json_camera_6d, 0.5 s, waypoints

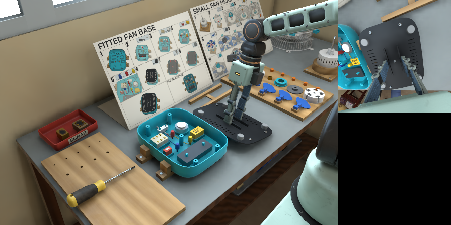R 212 8 1066, -16 87 46, 72 -21 66, 45. Base. Camera 1469, -1 -81 -59
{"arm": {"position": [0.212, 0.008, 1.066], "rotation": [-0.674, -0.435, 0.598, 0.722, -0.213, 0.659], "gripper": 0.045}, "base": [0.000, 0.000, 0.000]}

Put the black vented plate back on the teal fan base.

{"arm": {"position": [0.198, -0.043, 1.017], "rotation": [-0.674, -0.436, 0.597, 0.724, -0.224, 0.653], "gripper": 0.036}, "base": [0.000, 0.000, 0.000]}
